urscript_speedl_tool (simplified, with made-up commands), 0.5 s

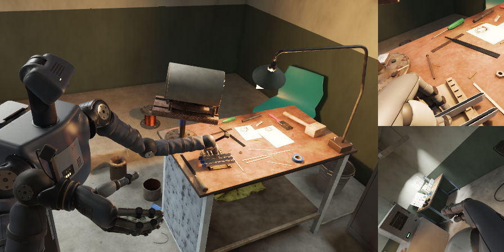R -55 492 498, 86 10 51, 50 10 -86, 96, tips 15 -12 123, 21 106 124, 4 106 125, -13 107 122, -28 104 102. L 237 1097 1452, 42 90 9, 20 1 -98, 5, tips 15 -35 125, 21 -55 126, 4 -54 126, -13 -52 122, -28 -52 109. Base. Camera 1135, 4 54 84, 100 -7 0

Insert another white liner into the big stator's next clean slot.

right: speedl(in_tool([0.000, 0.000, 0.000, 0.00, 0.00, 0.00]), a=5)
right: rq_move(0)
right: set_thumb([0.000, 0.000, 0.000])
right: set_index([0.000, 0.000, 0.000])
right: set_middle([0.000, 0.000, 0.000])
right: set_ring([0.000, 0.000, 0.000])
right: set_little([0.000, 0.000, 0.000])
left: speedl(in_tool([0.008, 0.000, -0.016, 0.00, 0.00, 0.00]), a=5)
left: rq_move(254)
left: set_thumb([0.002, -0.019, -0.007])
left: set_index([-0.001, 0.009, -0.004])
left: set_middle([0.000, 0.005, -0.003])
left: set_ring([0.001, 0.003, -0.001])
left: set_little([0.000, 0.000, 0.000])
set_base([0.000, 0.000, 0.000])
